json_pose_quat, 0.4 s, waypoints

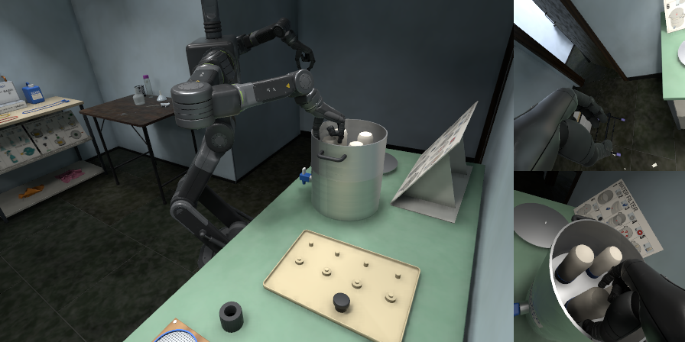R 352 -371 244, 0 -1 -100, 99 17 0, 35, tips 16 13 124, 15 83 126, 7 44 74, -10 40 66, -22 39 60. L 384 331 340, 0 0 -100, -100 0 0, 26, tips 15 -26 124, 24 -67 125, 6 -67 125, -10 -41 66, -21 -39 60. Base. Camera 143 -1261 641, -3 88 -48, 100 -2 -8
{"right": {"position": [0.352, -0.371, 0.244], "rotation": [0.002, 0.646, 0.764, -0.003], "gripper": 0.035, "thumb": [0.016, 0.013, 0.124], "index": [0.015, 0.083, 0.126], "middle": [0.007, 0.044, 0.074], "ring": [-0.010, 0.040, 0.066], "little": [-0.022, 0.039, 0.060]}, "left": {"position": [0.384, 0.331, 0.340], "rotation": [0.001, 0.708, -0.706, 0.001], "gripper": 0.026, "thumb": [0.015, -0.026, 0.124], "index": [0.024, -0.067, 0.125], "middle": [0.006, -0.067, 0.125], "ring": [-0.010, -0.041, 0.066], "little": [-0.021, -0.039, 0.060]}, "base": [0.000, 0.000, 0.000]}

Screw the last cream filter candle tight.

{"right": {"position": [0.353, -0.373, 0.245], "rotation": [0.001, 0.341, 0.940, 0.003], "gripper": 0.039, "thumb": [0.014, 0.009, 0.124], "little": [-0.021, 0.039, 0.060]}, "left": {"position": [0.383, 0.331, 0.340], "index": [0.024, -0.068, 0.125], "little": [-0.021, -0.039, 0.059]}}
